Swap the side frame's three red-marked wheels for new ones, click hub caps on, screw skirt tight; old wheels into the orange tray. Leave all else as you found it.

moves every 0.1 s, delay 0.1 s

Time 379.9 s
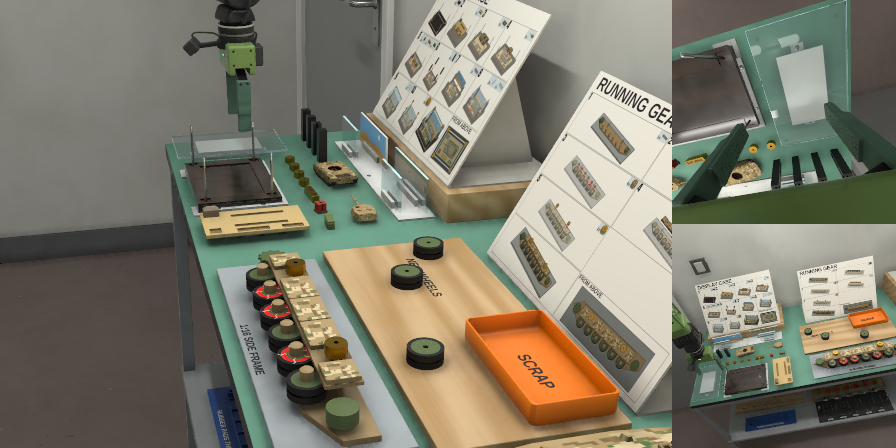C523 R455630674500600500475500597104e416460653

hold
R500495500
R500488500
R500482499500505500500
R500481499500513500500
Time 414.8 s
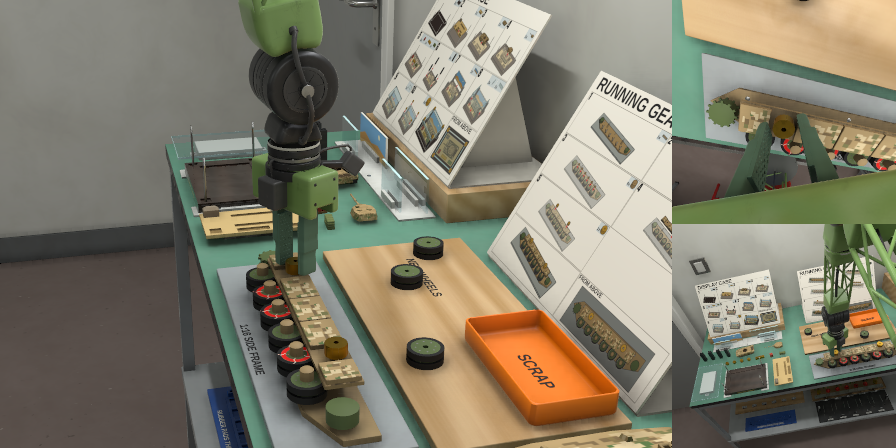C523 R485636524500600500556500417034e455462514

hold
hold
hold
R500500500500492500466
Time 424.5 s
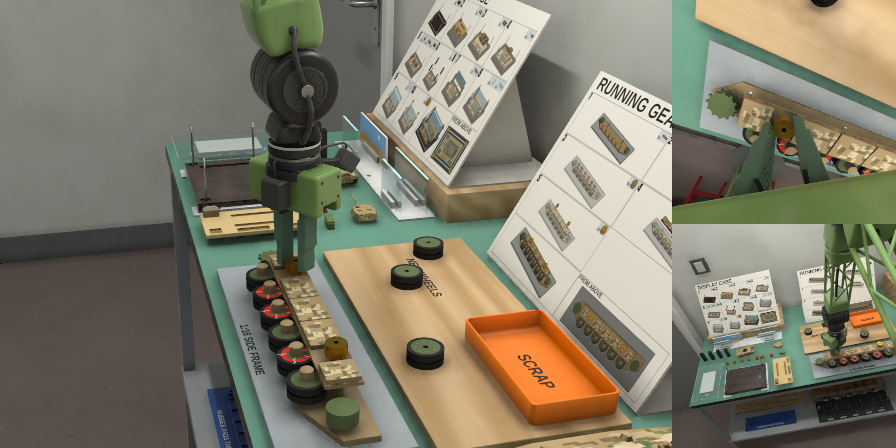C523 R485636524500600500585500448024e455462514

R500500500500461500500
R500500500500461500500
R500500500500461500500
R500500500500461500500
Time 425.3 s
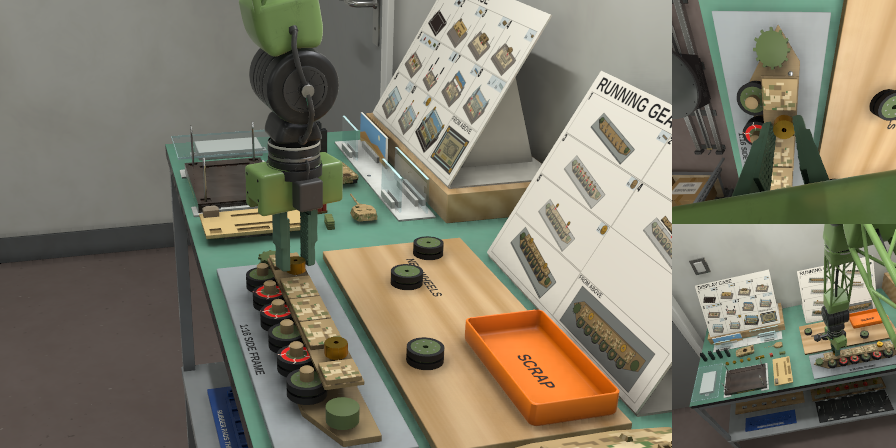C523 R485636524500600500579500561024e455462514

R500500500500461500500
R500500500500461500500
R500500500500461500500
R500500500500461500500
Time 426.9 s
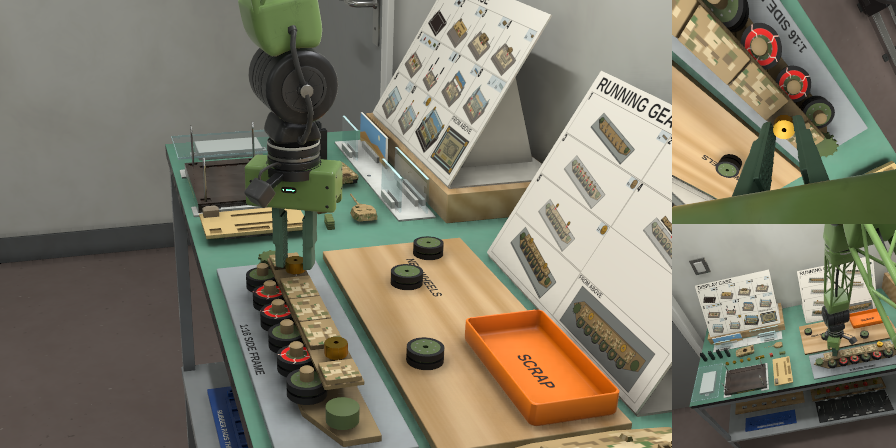C523 R485636524500600500400500509024e455461514

R500499500500461500500
R500499500500462500500
R500499500500462500500
R500499500500464500500
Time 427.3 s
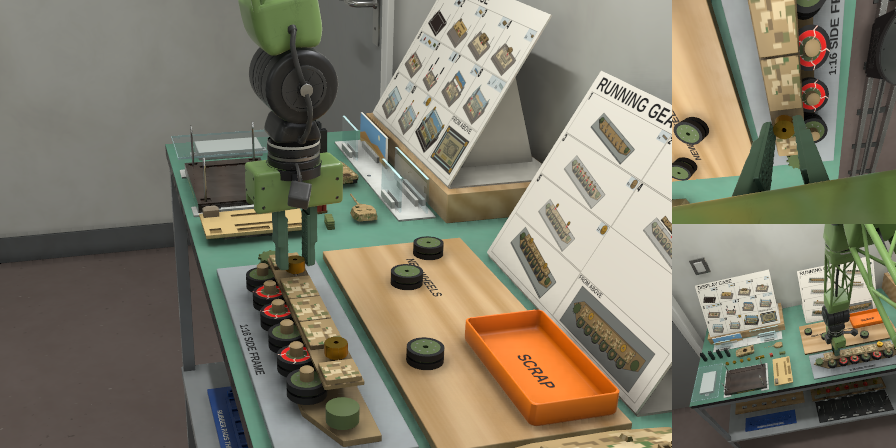C523 R485636524500600500413500451024e454461514

R500499500500478500500
R500500500500493500500
R500500500500499500500
hold
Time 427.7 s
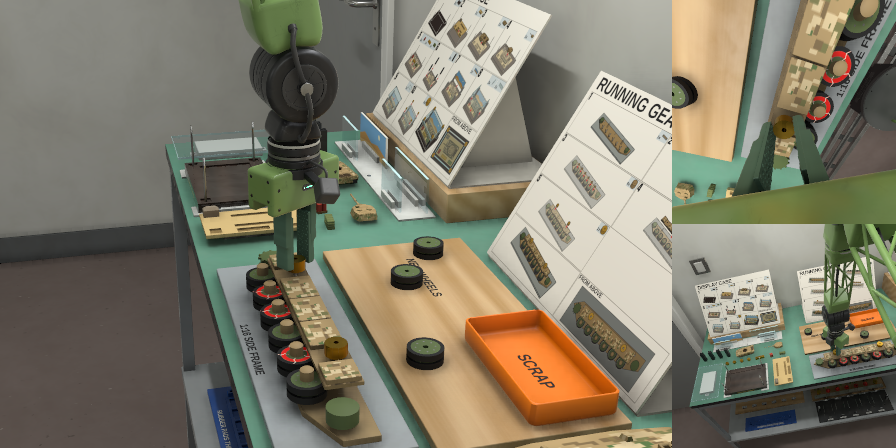C523 R485635524500600500429500430024e454461514

R500498500
R500493500
R501488500500502500500
R507487499500509500500
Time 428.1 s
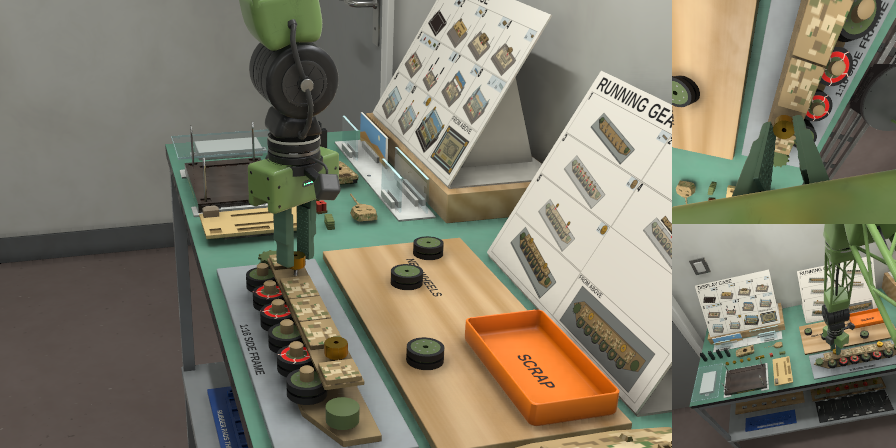C523 R485633524500600500428500430024e453459514

R514489498500516500500
R519493498500518500500
R520496499500518500500
R520498499500518500500
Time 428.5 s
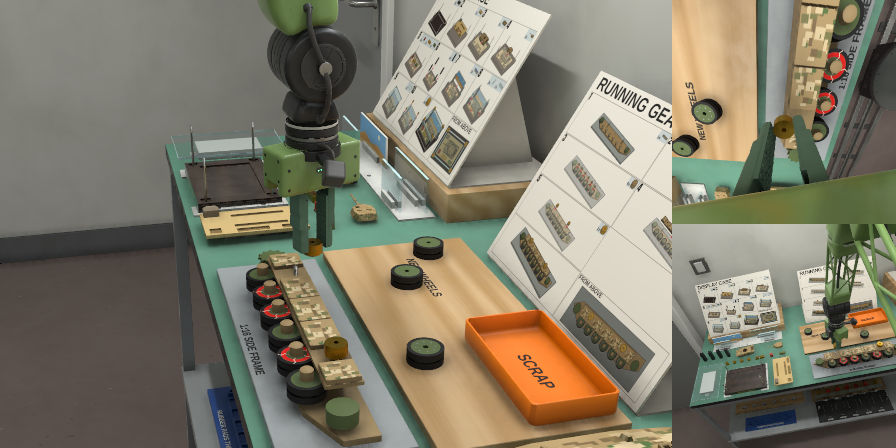C523 R492629524500600500413500451024e454458511

R521499498500518500500
R521500498500518500500
R521500498500518500500
R520500498500518500500
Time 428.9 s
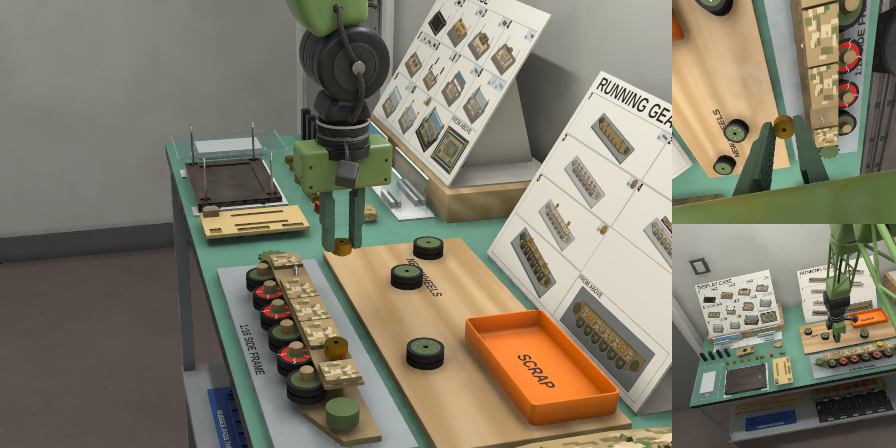C523 R502629523499600500403499477024e456461509

R520499498500518499500
R521500498500518499500
R521501499500517500500
R520502499500517500500
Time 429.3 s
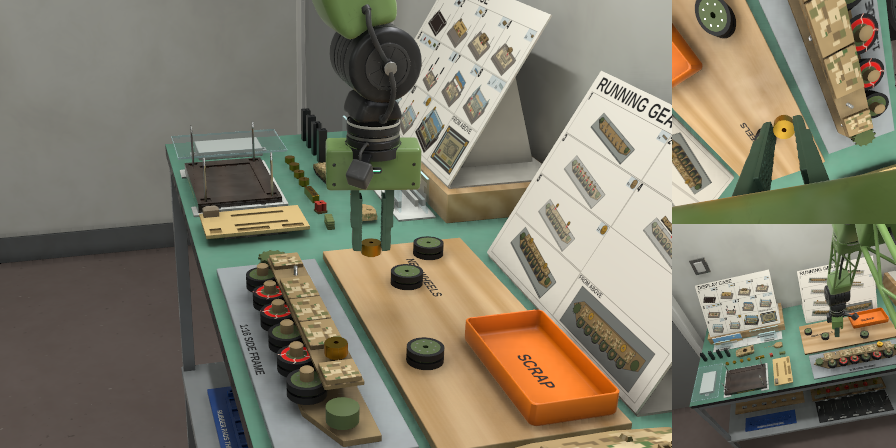C523 R511629522500600500400500505024e458464507

R520503498500518500500
R519505498500518500500
R518508498500518499500
R516512498500518499500
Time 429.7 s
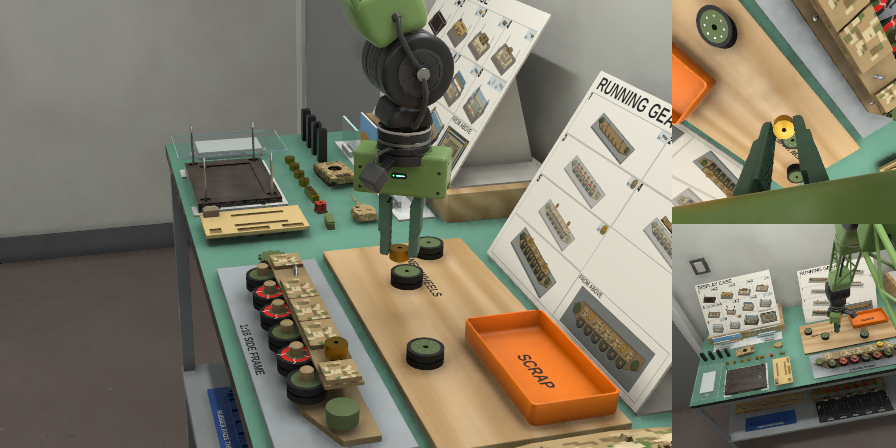C523 R519631521500600500405500532024e461469505

R513515499500518500500
R509518500500518500500
R504520500500517500500
R502520500500511499500
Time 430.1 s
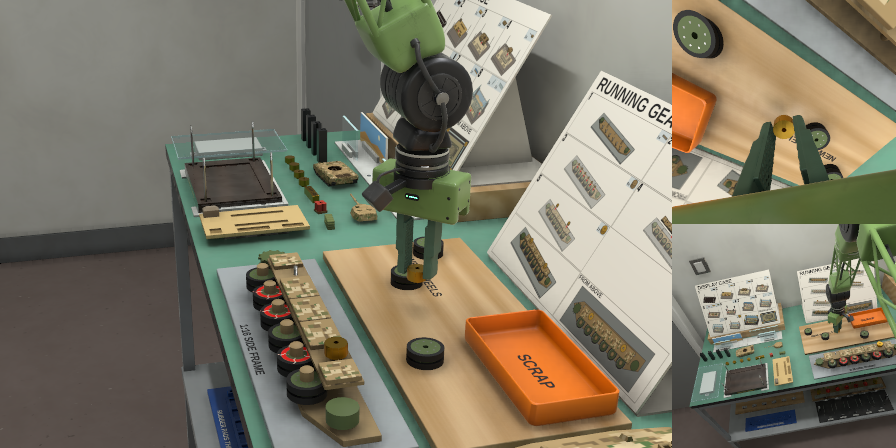C523 R523639521500600500418500557024e465478505

R500520500
R500515500
R500508500
hold
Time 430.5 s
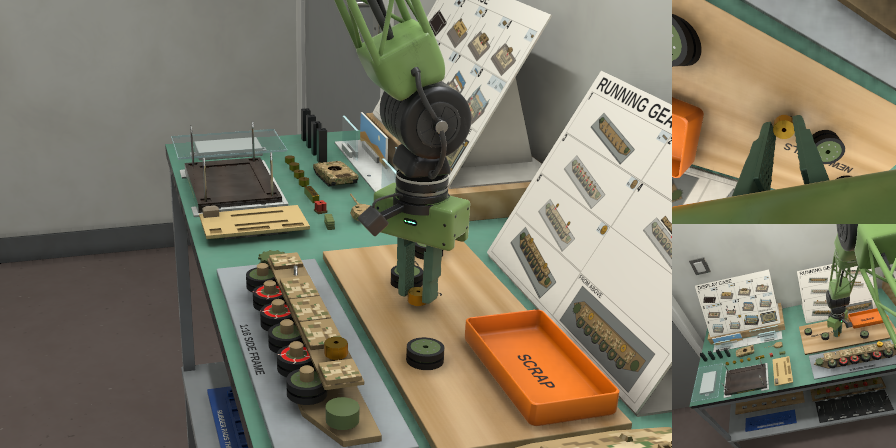C523 R523646521500600500420500559024e466483506

hold
hold
R500500500500500501510
hold
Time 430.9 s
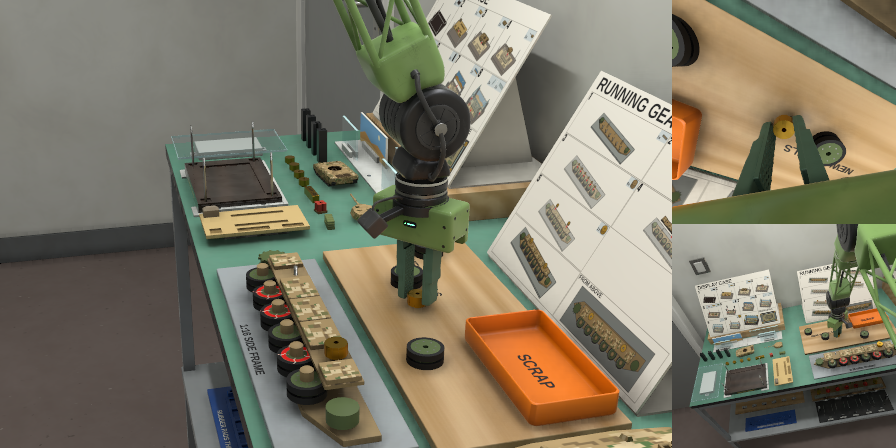C523 R523646521500600500420500559026e466483506

hold
hold
R500496500
R500489500
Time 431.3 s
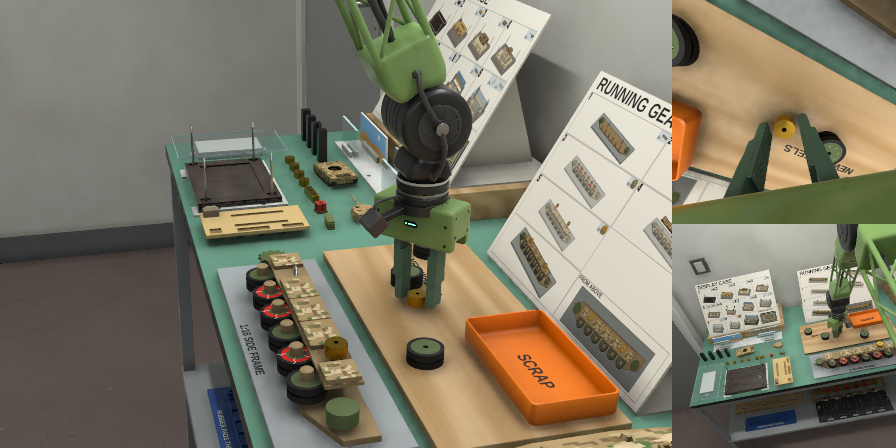C523 R523645521500600500420500559034e466483506

R499482499500504500500
R499478498500512500500
R498477495500516500500
R494479490500517500500
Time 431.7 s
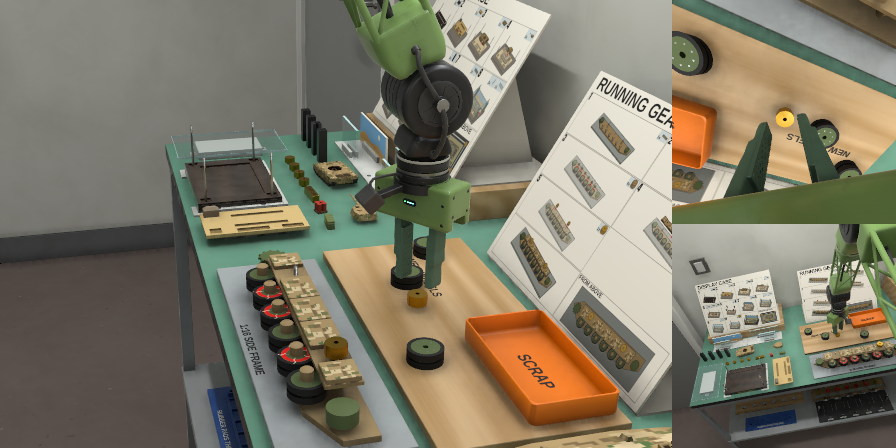C523 R523636519500600500429500571034e464475504

R492482486500518500500
R490487483500518500500
R490492480500517500500
R489496478500517500500
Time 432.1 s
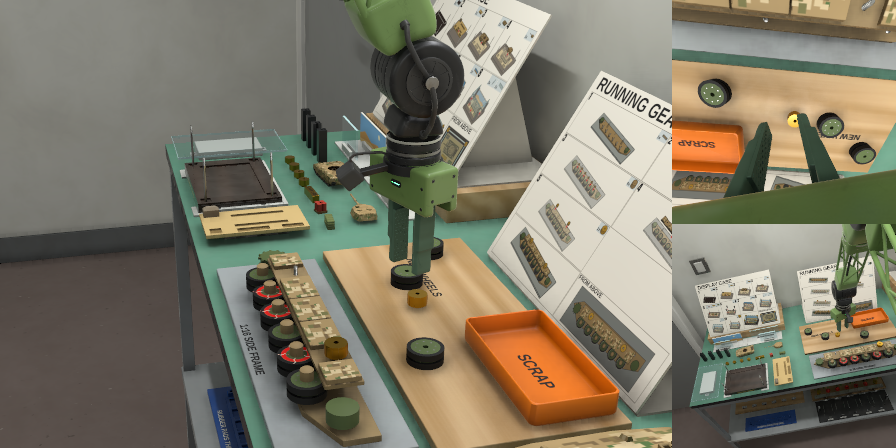C523 R519630512500600500451500587034e462467499

R488498479500518500500
R488499479500518500500
R488500479500517501500
R488500479500517501500
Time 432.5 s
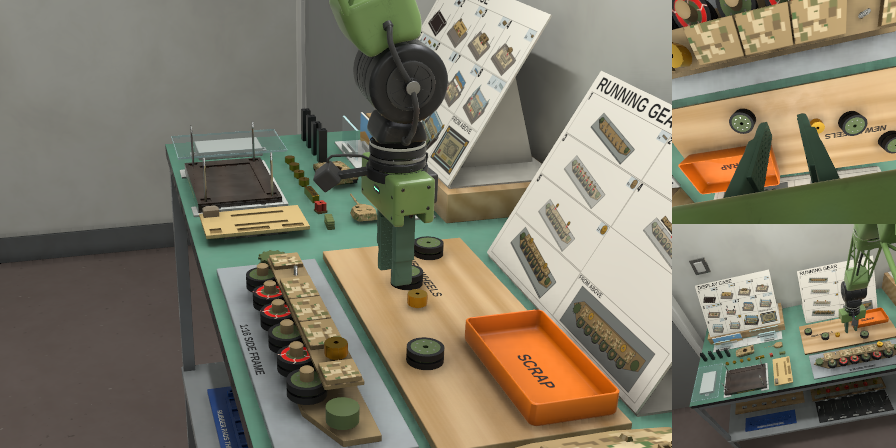C523 R513630503500600500476500597034e461464493

R488501479500517500500
R488500478500517500500
R488500478500517500500
R488500479500517500500
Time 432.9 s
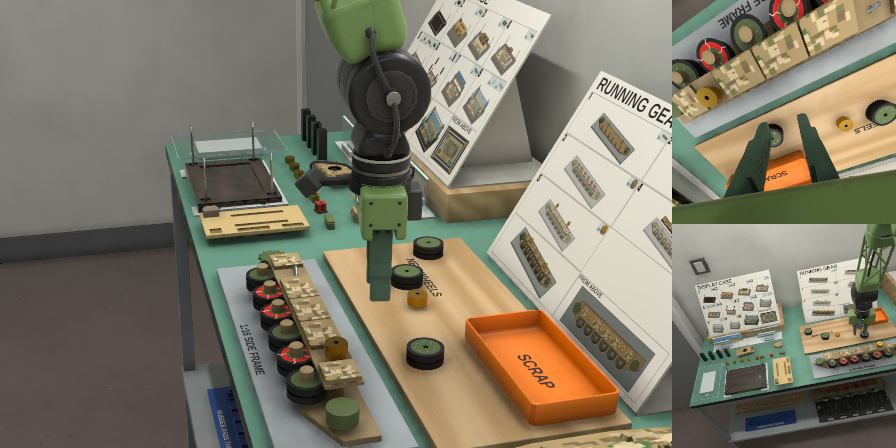C523 R509630494500600500500500600034e461462488

R488500479500518500500
R488500478500518500500
R488500479500517500500
R488500479500517501500
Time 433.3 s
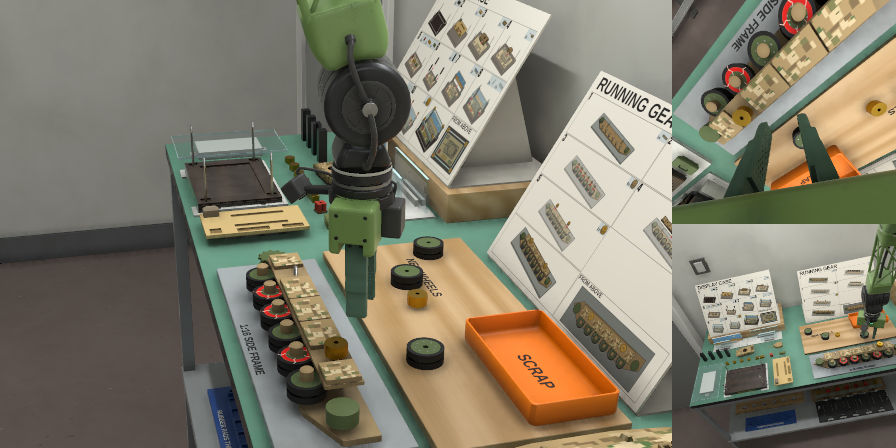C523 R502630484501600501530499595034e461459479

R489502479500517501500
R488505479500517500500
R490509483500515500500
R494513490500511500500
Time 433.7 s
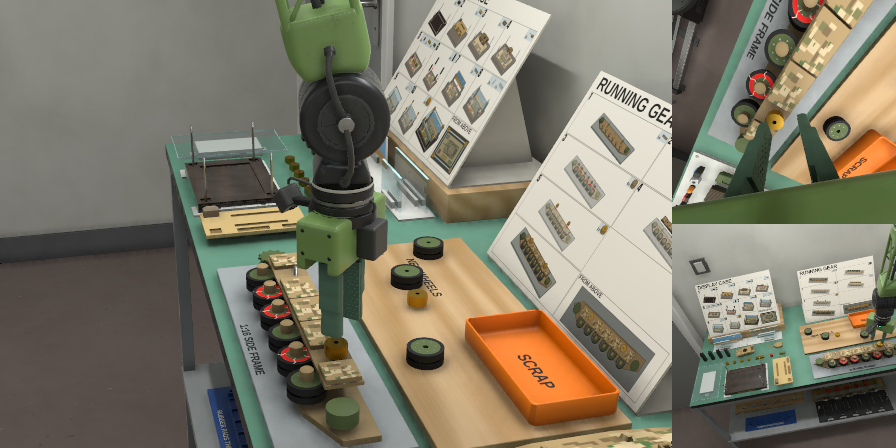C523 R498631476500600501551499586034e461458474

R497514495499506500500
R499510498
R500505500500501500500
hold
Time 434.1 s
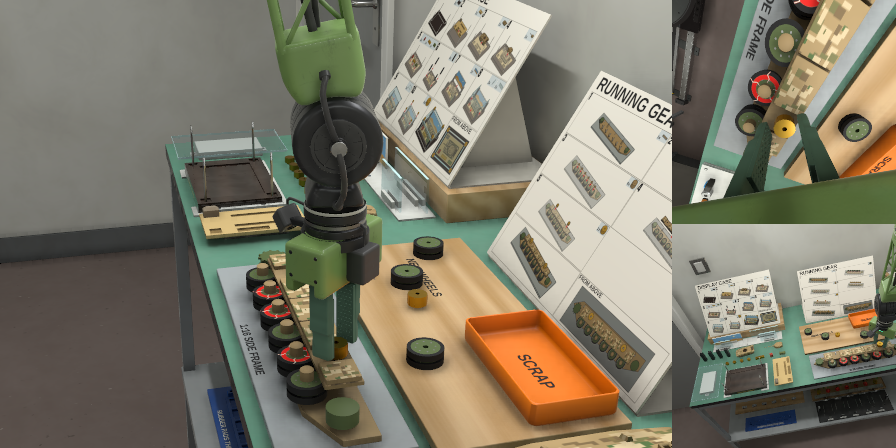C523 R497636474500600500558500582034e463462472

hold
hold
R500500500500491500466
R500500500500481500500
R500500500500472500500
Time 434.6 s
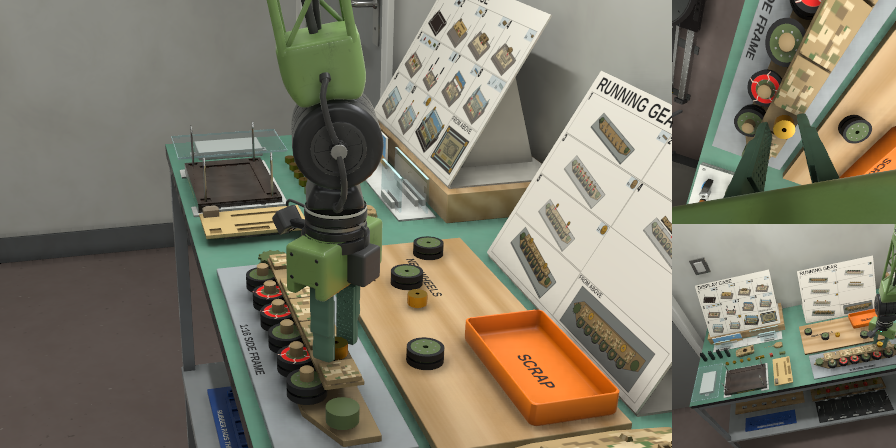C523 R497637474500600500550500587026e463463472

R500500499500464500500
R500500499500460500500
R500500500500459500500
R500500500500459500500
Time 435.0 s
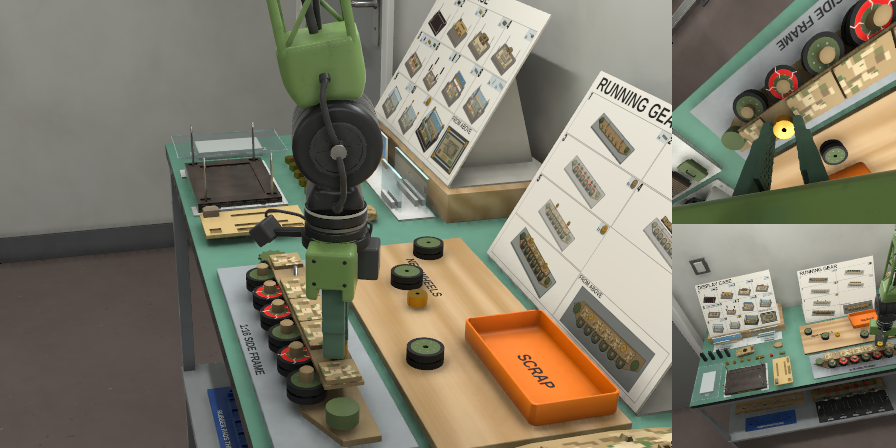C523 R497637474500600500497500600024e463463472

R500500500500460500500
R500500500500460500500
R500500500500460500500
R500500500500460500500
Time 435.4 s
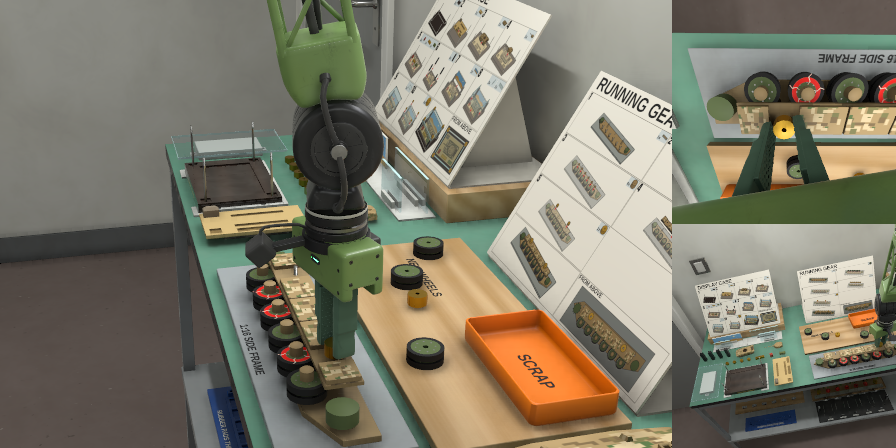C523 R497637474500600500439500579024e463463472

R500500500500459500500
R500500500500459500500
R500500500500460500500
R500500500500460500500
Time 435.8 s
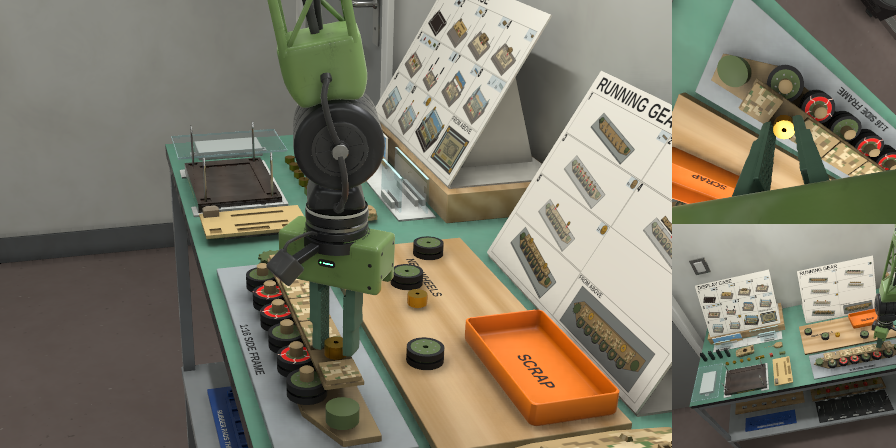C523 R497637474500600500404500529024e463463472

R500500500500459500500
R500500500500459500500
R500500500500460500500
R500500500500460500500
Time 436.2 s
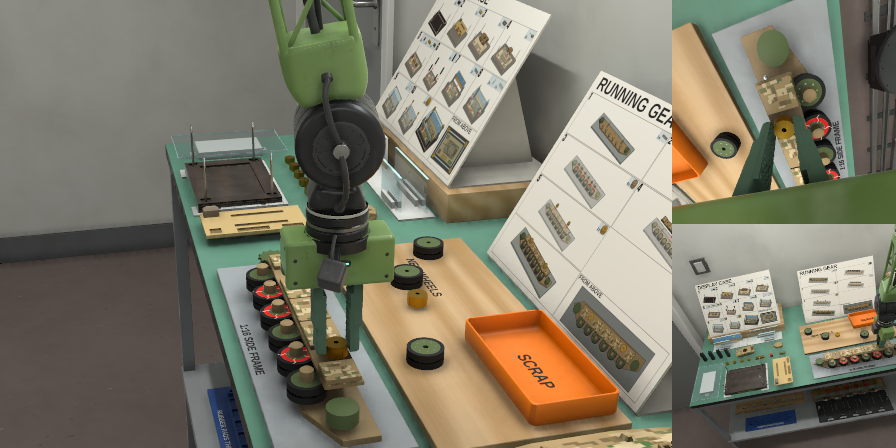C523 R497637474500600500403500474024e463463472

R500500500500460500500
R499500500500460500500
R499500500500459500500
R499500500500459500500
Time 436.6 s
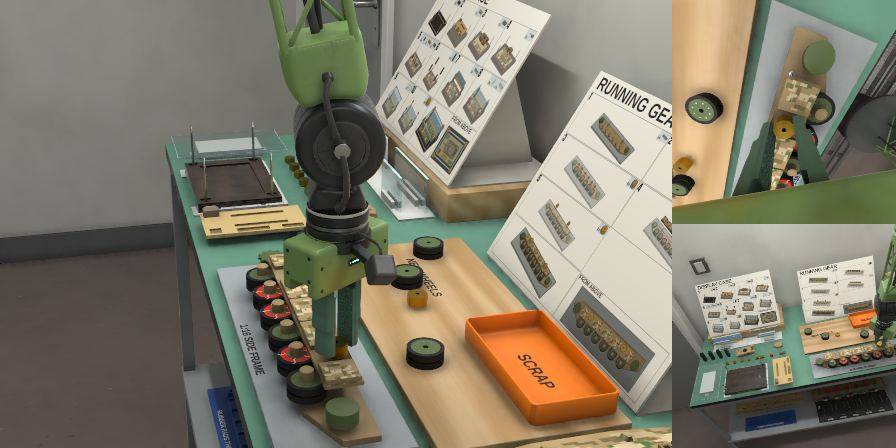C523 R497637474500600500443500418024e463463472

R499500500500463500500
R499500500500477500500
hold
hold
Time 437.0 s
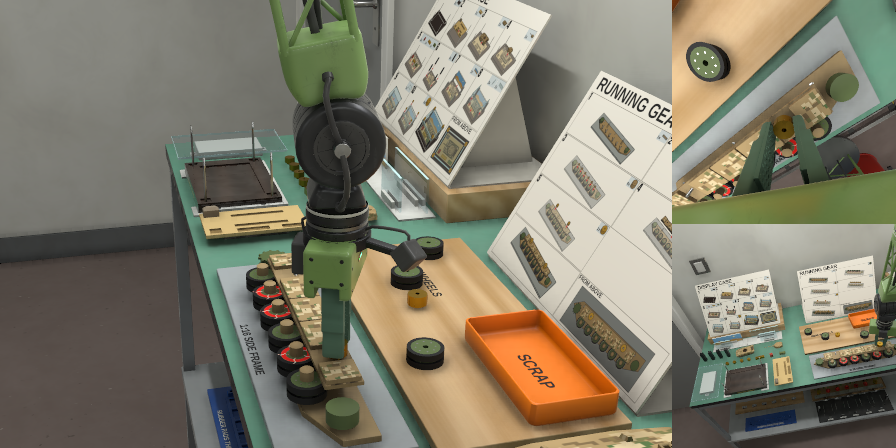C523 R497637474500600500482500402024e463463472

hold
R499500500500509500510
R499500500500518500500
R499500500500528500500
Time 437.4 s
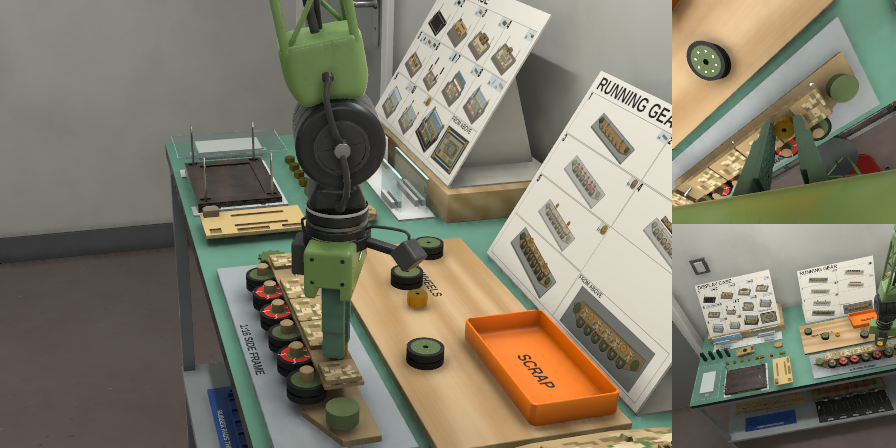C523 R497637474500600500474500403028e463463472

R500500500500536500500
R501500500500539500500
R501500500500539500500
R500500500500539500500
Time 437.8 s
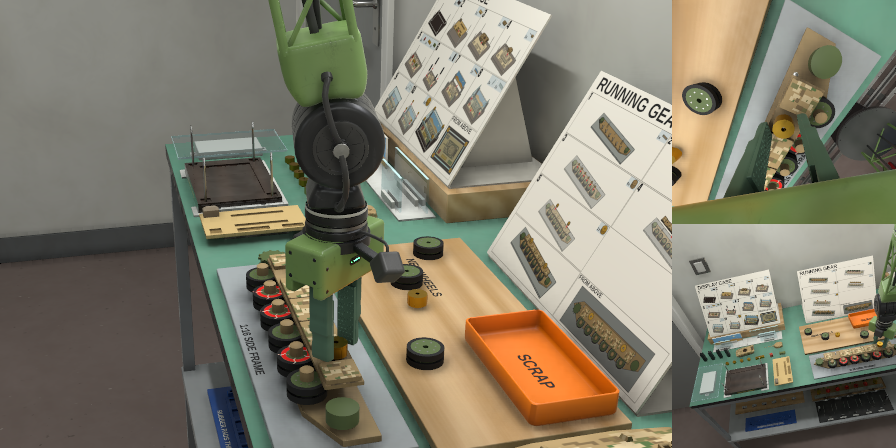C523 R497637474500600500428500430034e463463472

R499500500500539500500
R500500500500538500500
R500500500500538500500
R500500500500539500500
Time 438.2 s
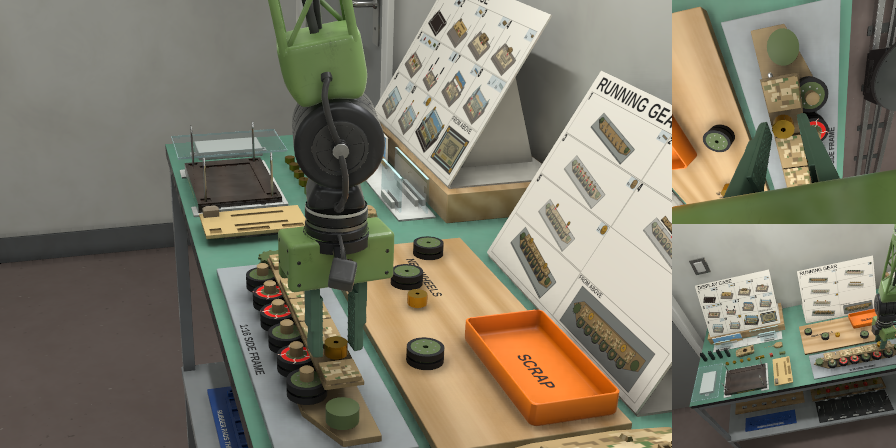C523 R497637474500600500403500475034e463463472

R500500500500539500500
R500500500500539500500
R500500500500539500500
R500500500500539500500
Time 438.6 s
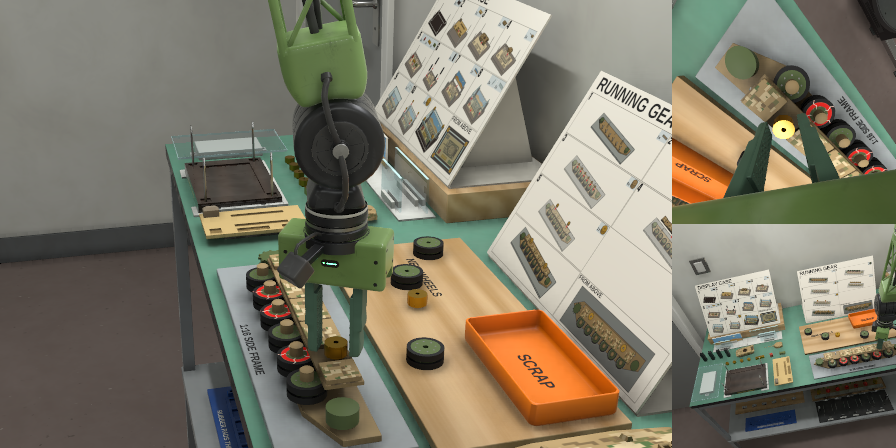C523 R497637474500600500409500542034e463463472

R500500500500539500500
R500500500500538500500
R500500500500538500500
R500500500500539500500
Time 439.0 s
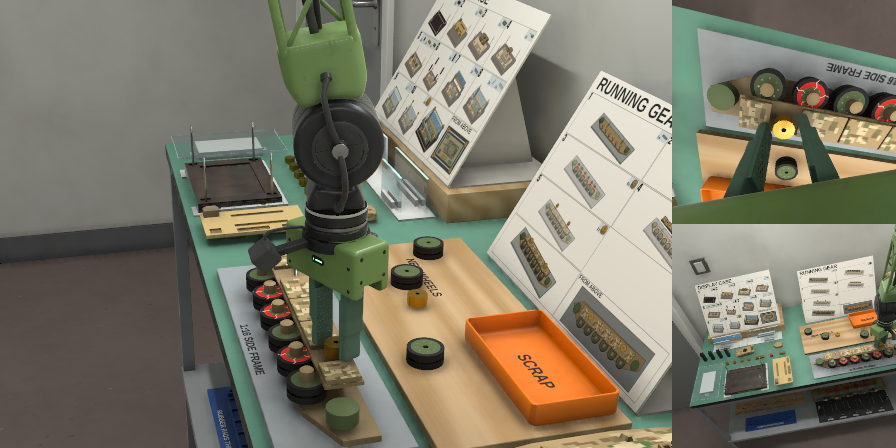C523 R497637474500600500448500586034e463463472

R500500500500539500500
R500500500500539500500
R500500500500539500500
R500500500500539500500
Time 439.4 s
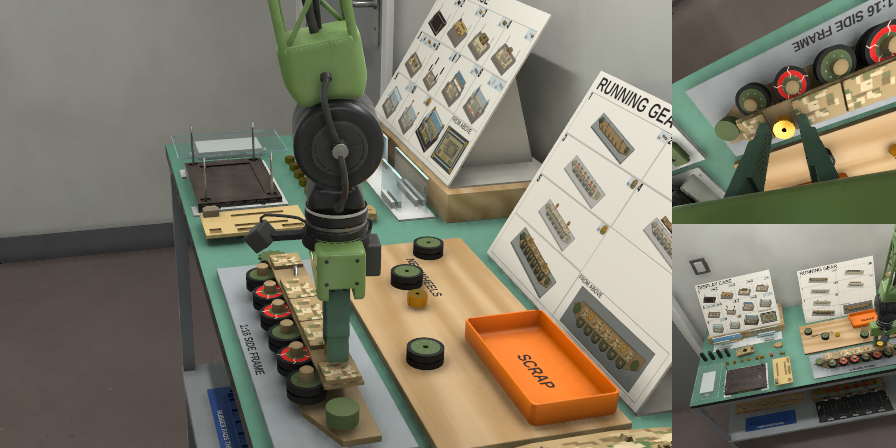C523 R497637474500600500506500600034e463463472

R500500500500538500500
R500500500500538500500
R500500500500539500500
R500500500500539500500
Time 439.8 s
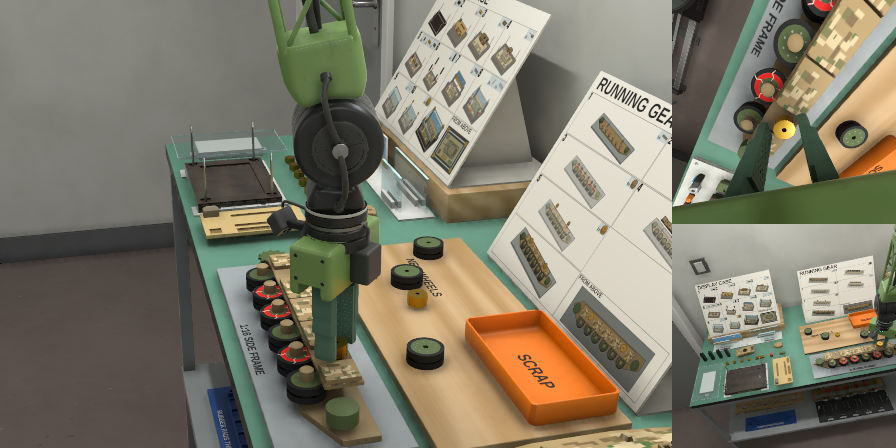C523 R497637474500600500561500579034e463463472

R500500500500539500500
R500500500500539500500
R500500500500539500500
R500500500500539500500
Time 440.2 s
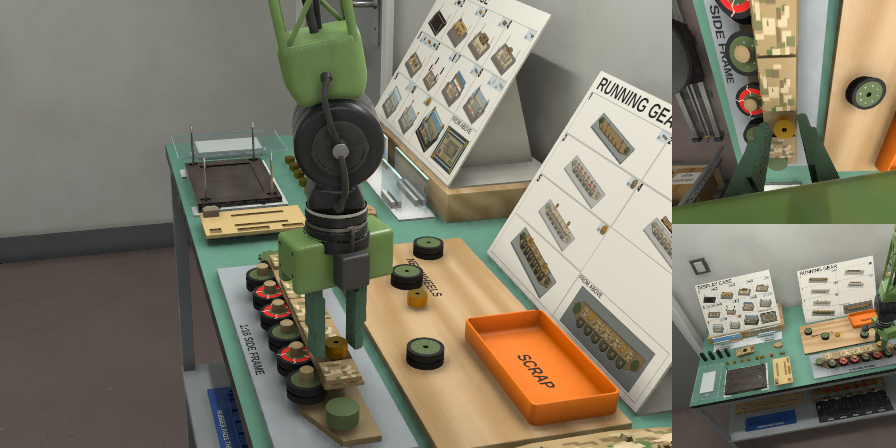C523 R497637474500600500595500530034e463463472

R500500500500538500500
R500500500500538500500
R500500500500539500500
R500500500500539500500
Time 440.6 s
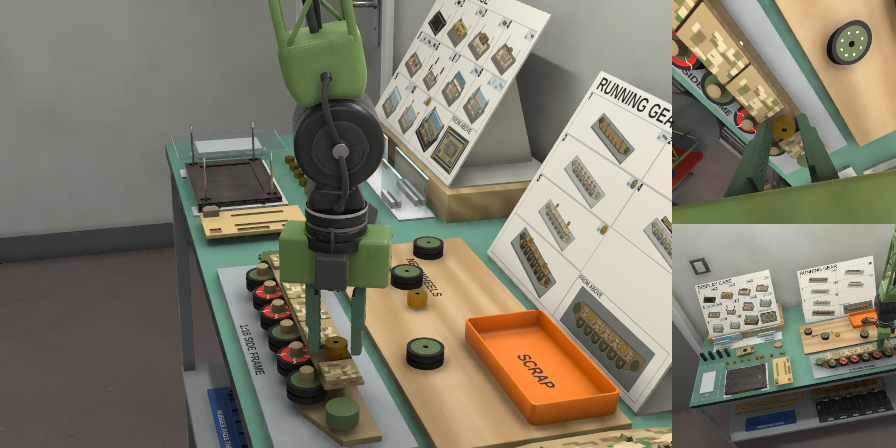C523 R497637474500600500596500471034e463463472

R500500500500539500500
R500500500500539500500
R500500499500538500500
R500500499500538500500
